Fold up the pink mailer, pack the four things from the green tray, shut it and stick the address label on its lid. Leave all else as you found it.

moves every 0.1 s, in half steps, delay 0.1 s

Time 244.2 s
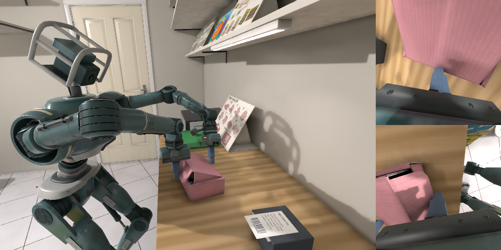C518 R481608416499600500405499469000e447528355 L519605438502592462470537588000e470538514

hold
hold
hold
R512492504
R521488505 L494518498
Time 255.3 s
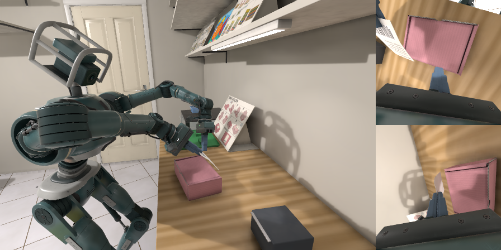C518 R504583420574564522439577482000e437526341 L512595450494592462468535588000e466532526

R483502530
R493502510
R499500502502498501500
hold
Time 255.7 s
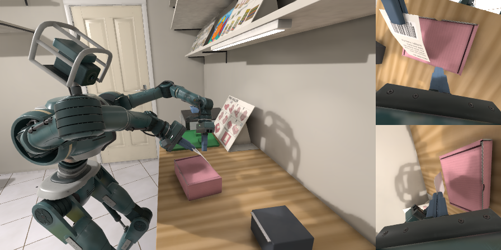C518 R499583428573564523439577481000e440525346 L512595450494592462468535588000e466532526

hold
R497512500
R497524500 L501500498
R493534500 L501504488
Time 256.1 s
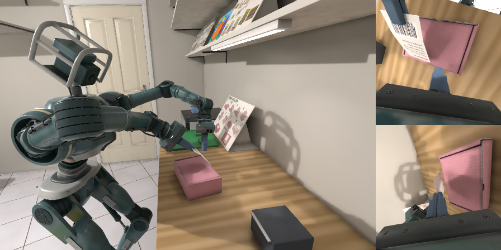C518 R499584428573564524439577481000e440525346 L512595450494592462468535588000e466532526

R488540499500498500500 L502508474
R484540495 L501510461
R480538493 L501512451
R480536493e502516497 L502516447
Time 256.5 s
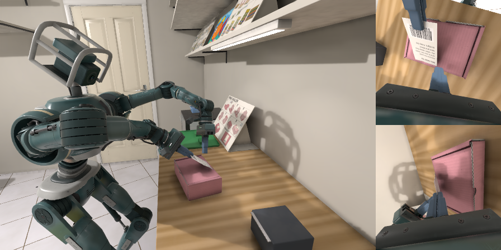C518 R496592428573564524439577480000e442531345 L512597445494592462468535588000e467533522

R483536493e504520501 L502518450
R485538497e506524502 L504524454
R491538496e506526502 L508528459
R494530498e504522501 L506530475
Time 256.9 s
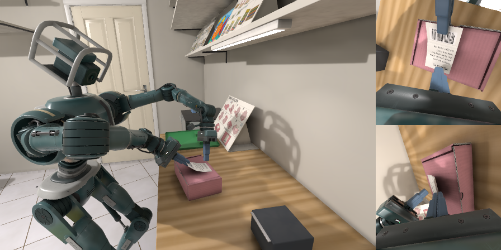C518 R493600426573564525439577481000e443535344 L513601434494592462468534588000e470536512

R497520498 L502526491501500498500
R498512499 L499524502
R500504500500500500520 L499522502
R502496501 L500524503
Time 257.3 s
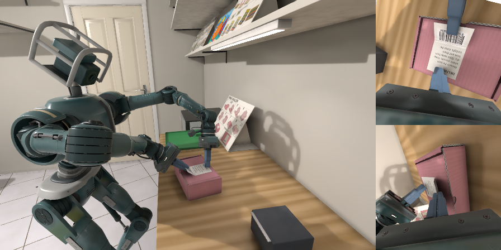C518 R492604426573564525439577480000e443539344 L514605430495592462468535588000e471538509

R503492502499500502500
R496486499
R482480494
R473474490
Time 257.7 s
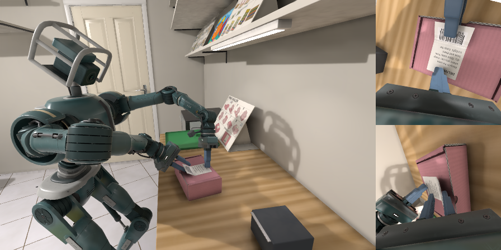C518 R491603426573564524439577480020e443538344 L514605430495592461468535588000e471539509

R465468487500500503505
R450452480496498509500
R443442470492494514513 L499520502
R468452456483476513500e430438451 L499504502
